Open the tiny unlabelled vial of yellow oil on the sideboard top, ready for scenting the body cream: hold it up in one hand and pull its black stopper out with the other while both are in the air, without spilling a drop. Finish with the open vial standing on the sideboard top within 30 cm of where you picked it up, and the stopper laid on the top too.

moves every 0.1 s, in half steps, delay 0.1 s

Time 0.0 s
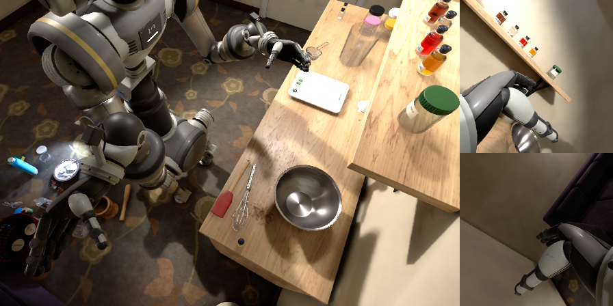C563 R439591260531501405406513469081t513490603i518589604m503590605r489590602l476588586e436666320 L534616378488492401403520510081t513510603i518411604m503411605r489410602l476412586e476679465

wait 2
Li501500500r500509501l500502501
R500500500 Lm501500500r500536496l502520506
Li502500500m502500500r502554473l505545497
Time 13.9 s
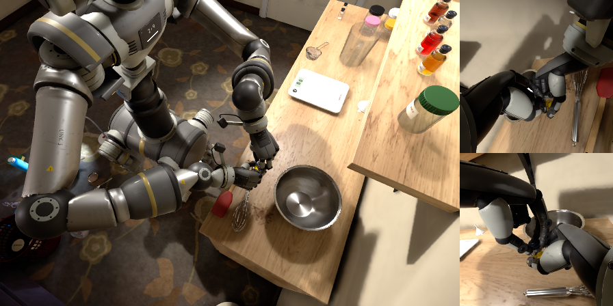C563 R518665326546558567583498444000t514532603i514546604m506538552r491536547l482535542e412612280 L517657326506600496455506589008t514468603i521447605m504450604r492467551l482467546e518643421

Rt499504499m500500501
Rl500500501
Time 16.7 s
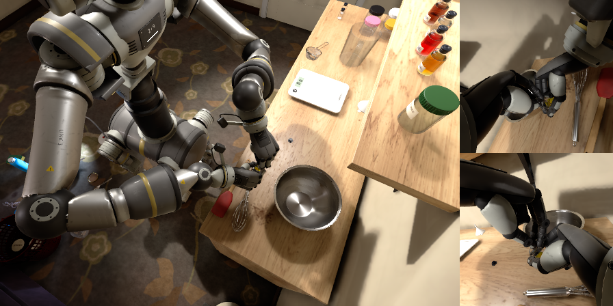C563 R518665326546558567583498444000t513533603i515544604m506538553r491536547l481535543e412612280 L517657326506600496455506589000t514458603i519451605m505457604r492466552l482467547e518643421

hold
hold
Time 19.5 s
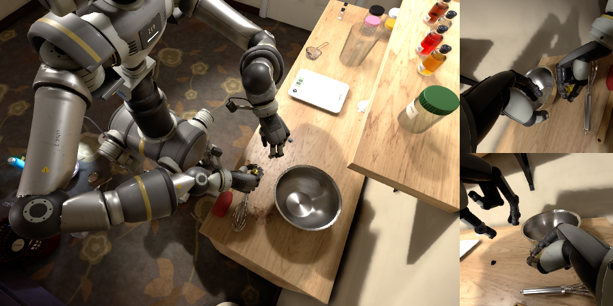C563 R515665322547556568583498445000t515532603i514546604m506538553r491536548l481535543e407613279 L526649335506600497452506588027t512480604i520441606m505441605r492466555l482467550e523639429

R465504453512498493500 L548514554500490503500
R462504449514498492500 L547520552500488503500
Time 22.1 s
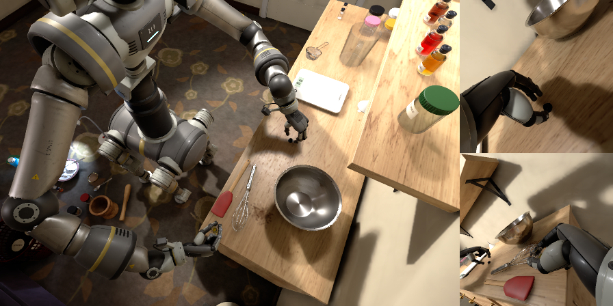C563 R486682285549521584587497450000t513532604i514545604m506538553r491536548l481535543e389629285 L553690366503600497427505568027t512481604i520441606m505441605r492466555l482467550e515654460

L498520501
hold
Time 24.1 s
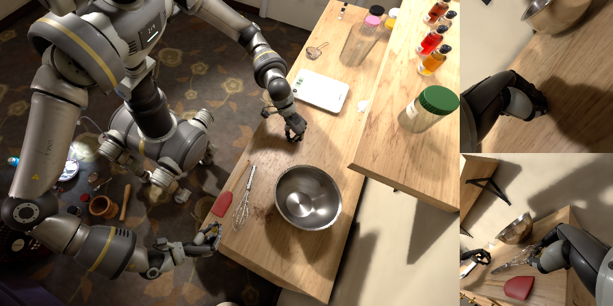C563 R486682285549521584587497450000t514533603i514545604m506538553r491536547l481535543e389629285 L553692366503600497427505568006t512472605i522455606m505452606r492466553l482467548e514655460

Rt500504499i501496499 L499482498
Rm500500501 L496466498
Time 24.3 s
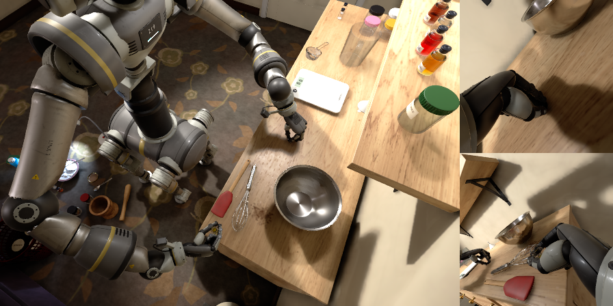C563 R486682285549521584587497450000t514533603i514544603m506538552r491536547l481535543e389629285 L552691366503600497427505568006t512472605i522456606m505452606r492466552l482466547e515655460

L491456495r499499498l500500498e513484497
L478454489e514486492
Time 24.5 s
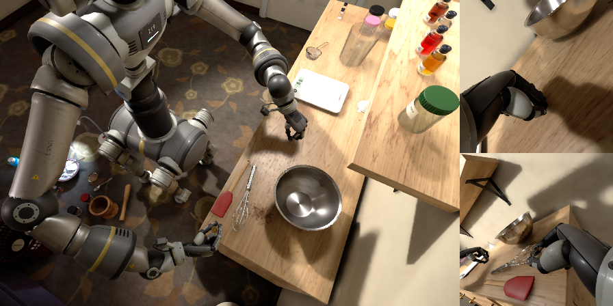C563 R486682285549521584587497450000t514532603i514546604m506538553r491536547l481535543e389629285 L551685365503600497427505568006t512472605i522456606m505452606r492466551l482466546e516653460

R500502500501500502500 L465462482e506494485
R500512500504500505500 L458490477
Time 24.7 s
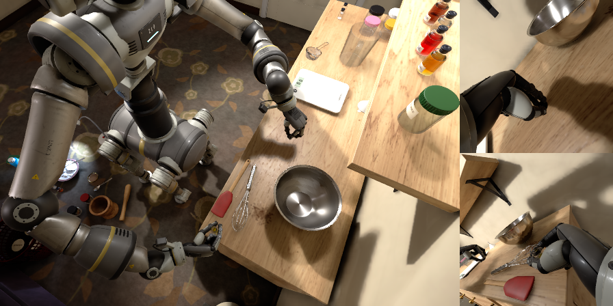C563 R486682285549520585587497450000t514532603i514546604m506538553r491536547l481535543e389629285 L548681363503600497427505568006t512472605i522456606m505452606r491465550l482466545e517652458

R502520499505500506500 L458520477
R503526500505500506500 L468542482
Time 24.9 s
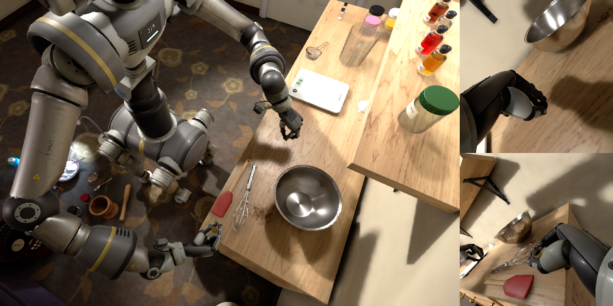C563 R486684285549520585587500450000t514532603i514546604m506538553r491536547l481535543e390630286 L543683361503600497427505568006t512472605i522456606m505452606r491465550l482466545e515654456

R503524500507500505500 L481544489
R500520500504500505500 L492538496
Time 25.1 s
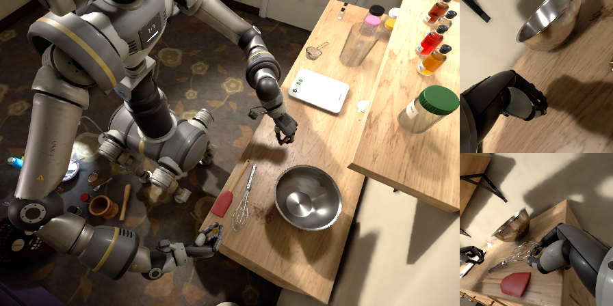C563 R486687285548519585587503450000t514532603i514546604m506538553r491536547l481535543e391632286 L541688360503600497427505568006t512472605i522456606m505452606r491465550l482466545e514656455

R499514498 L497524500
R500510500500500500500 L500514500
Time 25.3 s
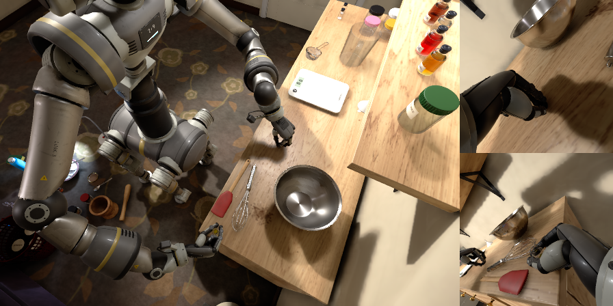C563 R486688284548519585587504450000t514532603i514546604m506538553r491536547l481535543e392632286 L541691359503600497427505568006t512472605i522456606m505452606r491465550l482466545e513657455

R501510502 L500512500t504491498m500505498
hold
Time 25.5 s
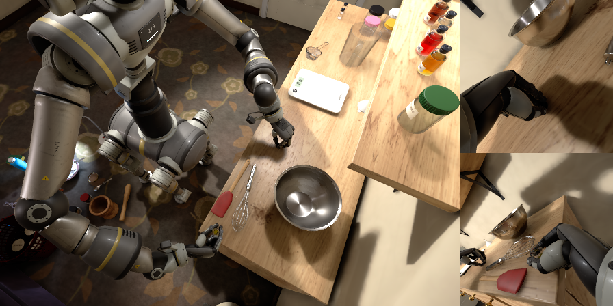C563 R486689284548519585587504450000t514532603i514546604m506538553r491536547l481535543e392633286 L541692359503600497427505568006t512472605i522455606m505452606r491465550l482466545e512658456

Rt501506498i501493497
Rt501508497i501491496
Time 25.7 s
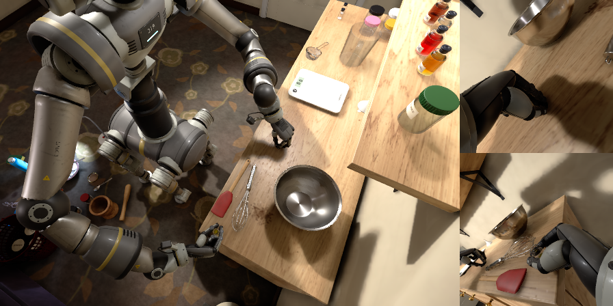C563 R486689284548519585587504450000t514532603i514545604m506538553r491536547l481535543e392633286 L541692359503600497427505568006t513472605i522455606m505452606r491465550l482466545e512658456

Rt501510497i501490496
Rt501508497i501493497 Lt502493498i498505498m500504498
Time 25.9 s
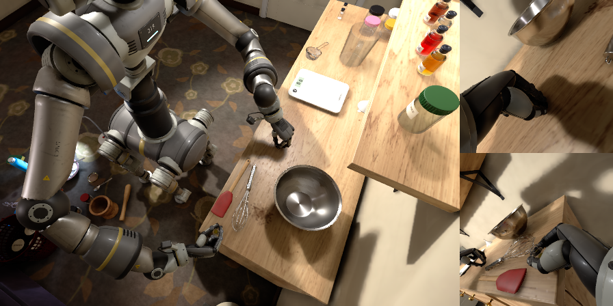C563 R486689284548519585587504450000t514533603i514544603m506538553r491536547l481535543e392633286 L541692359503600497427505568006t513472605i522455606m505452606r491465550l482466545e512658456

R500504500t500502499i500498499 Lt501498499i499502499m500501499
Rt500499500i500501500 Lt500501500i500499500m500499500
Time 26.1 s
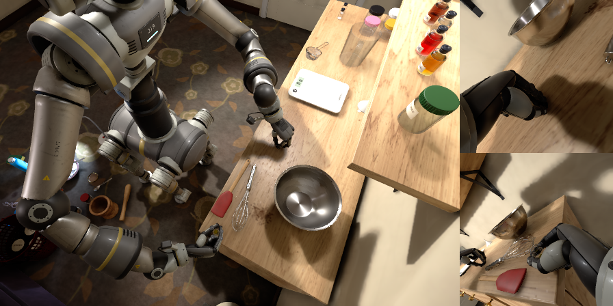C563 R486689284548519585587504450000t514533603i514544603m506538553r491536547l481535543e392633286 L541692359503600497427505568006t512473605i522455606m505452606r491465550l482466545e512658456

R500504500t500499500
Rt500499500i500501500 Lt500501500i500499500m500499500
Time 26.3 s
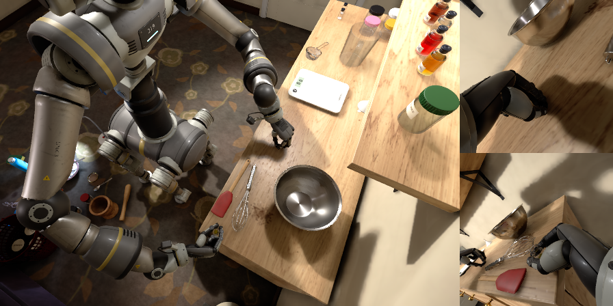C563 R486689284548519585587504450000t514531603i514546604m506538553r491536547l481535543e392633286 L541692360503600497427505568008t512473605i522454606m505451606r491465550l482466545e512658456

Rt500499500i500501500 Lt500502500i500499500m500498500
Rt500497500i500503500 Lt501504500i500497500m500496500
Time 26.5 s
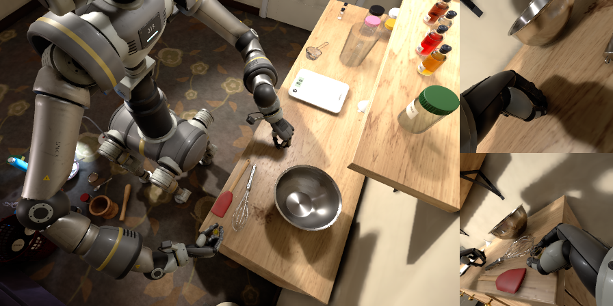C563 R486689284548519585587504450000t514530603i514546604m506538553r491536547l481535543e392633286 L541692360503600497427505568009t512473605i522454606m505451605r491465550l482466545e512658456

Rt500492501i500509501m500499502r500500502l500500501 Lt501507500i500491500m500494500r500500502l500500501
Rt499488501i499513502m500499504r501499506l500500503 L502498499t501510499i499485498m500492500
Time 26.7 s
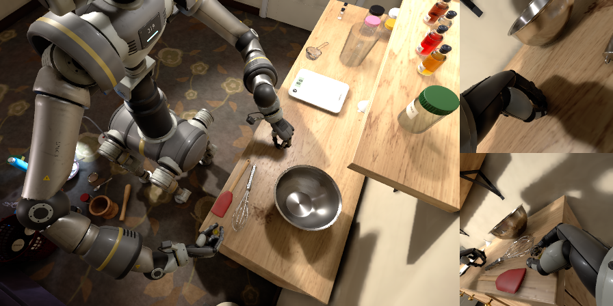C563 R486689284548519585587504450003t514528604i514549604m506538554r491535547l481535543e392633286 L541692360503600497427505568013t512475605i522451606m505447605r491465550l482466545e512658456

Rt499486501i499515502m500500504l500499503 L500488500t501513499i499487499m500491500
R499504498t499488501i499512501m500499506r501499506l501497503 L500474500t500508499i498493499m500494500r500500502l500500501
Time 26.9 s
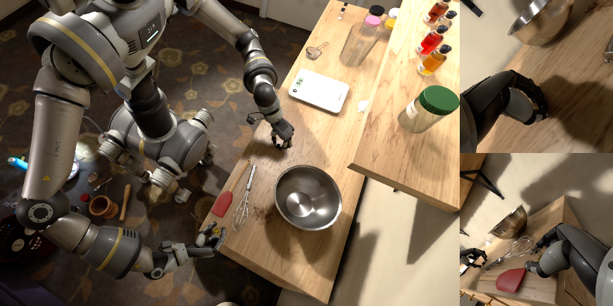C563 R486689284548519585587504450016t513520604i513559605m506537557r492534550l481535546e392633286 L540691360503600497427505568028t513482604i521441605m505442605r491465551l482466546e512658455

R493504488t500492500m499500505r500500505l501498503 L503460503494498505500t500501500m500498500l500500501
R487504474t500496500i500504500r500500506l501499503 L502452506488494510500t499496500i499501500r500500502l500500501
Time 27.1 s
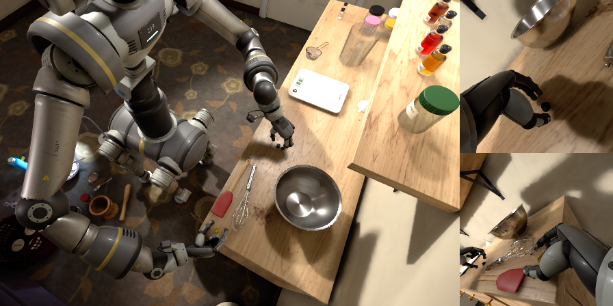C563 R486689284548519585587503450025t513513605i513565606m506536560r492533553l482532547e392633286 L541687360502600495427505568034t513486604i520439605m505439605r491465552l482466546e513657456

R480500462m500500502r500500506 L502452512481492515500r500500502l500500501
R477488455500500500500m500500501r500501503 L501456514478492518500l500500501e504490530
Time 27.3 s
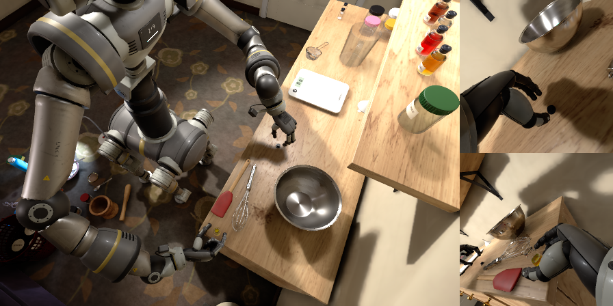C563 R484690281548519585587504450027t513512605i513566606m505537561r492533556l482532549e392633286 L541683360498600490425505566031t513483604i520439605m505440605r491465553l481466547e514656457

R470476450493504503500r500500499l500500501 L501460517478490520500l500500501
R469470448483508508500 L503462516478490520500r500500501l500500501
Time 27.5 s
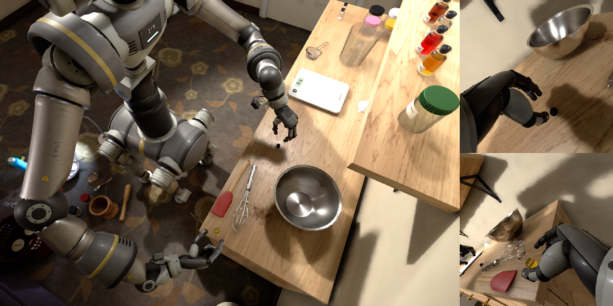C563 R481687274549522584586504449027t513512605i513566606m505537562r492534557l482533549e391631286 L541677362490597480422505562029t512482604i520440605m505440605r491465554l481466548e514655462

R471464454476512509500r500500498 L501464517477492519500l501500501
R477460462473512511500 L498464520477492519500r500501501
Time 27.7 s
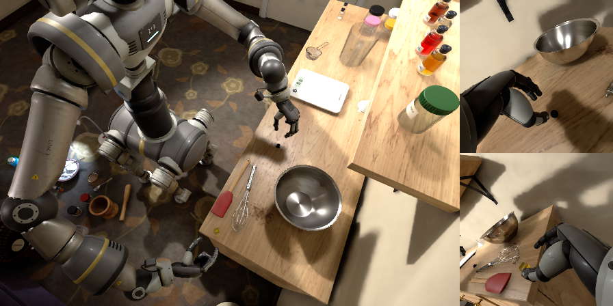C563 R478684269552531580583502445027t513512605i513566606m505537562r492533556l482532550e387625285 L540673364484594471419505559029t512482604i520440605m505440605r491466555l481466548e513655465

R482460471476510512500 L500468523481492518500l501500501
R487462477481510508500 L501470520483492514500
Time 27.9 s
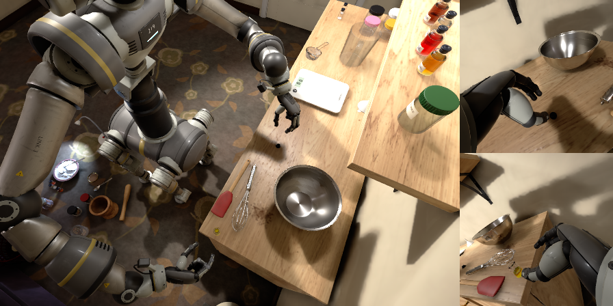C563 R476679265553540574581500442027t513512605i513566606m505537562r492534556l482533550e383619284 L540669366479591463417504556029t512482604i520440605m505440605r492466555l482466549e512655469

R490470485487508506500 L501476517488494510500
R492478491493504503500 L498482514492498506500l500501501
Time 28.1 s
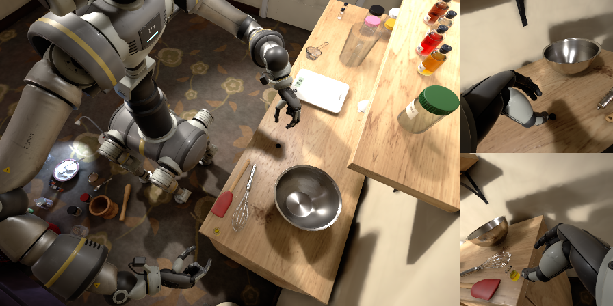C563 R475676263555545570579499439027t513512605i513566606m505537562r492534556l482533550e380615284 L540666368476588458416503554029t512482604i520440605m505440605r492466555l482466549e511654472

R496490495 L499490508
R500498497498500501500 L498498501498500501500
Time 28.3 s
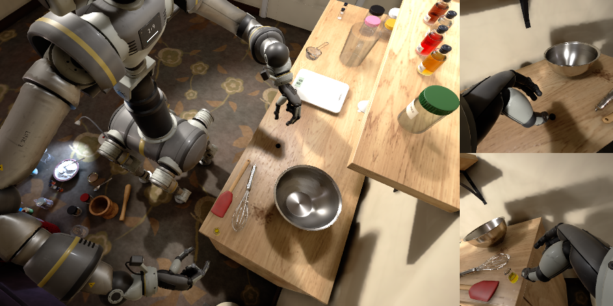C563 R474675263555547569579498439027t513512605i513566606m505537562r492534556l482533550e379614284 L540665369476587457416503553029t512482604i520440605m505440605r492466556l482467550e511654473

hold
hold
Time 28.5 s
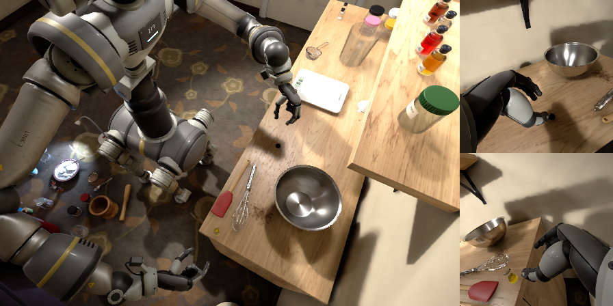C563 R474675263555547569579498439027t513512605i513566606m505537562r492534556l482533550e379614284 L540665369475586456415503553029t512482604i520440605m505440605r492466556l482467550e511654473

R498500501
hold
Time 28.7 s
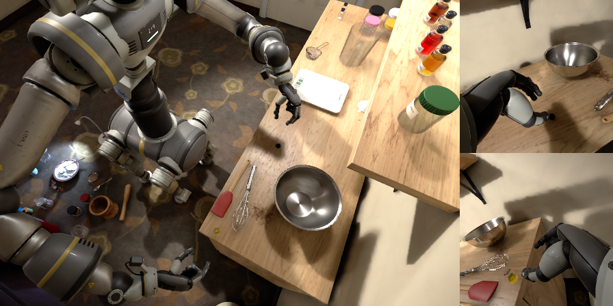C563 R474675263555547569579498439027t513512605i513566606m505537562r492534556l482533550e379614284 L540665369475586456415503553029t512482604i520440605m505440605r492466556l482467550e511654473

hold
hold
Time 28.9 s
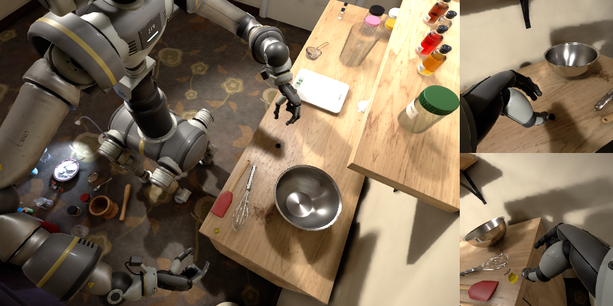C563 R474675263555547569579498439027t513512605i513566606m505537562r492534556l482533550e379614284 L540665369475586456415503553029t512482604i520440605m505440605r492466556l482467550e511654473

hold
hold
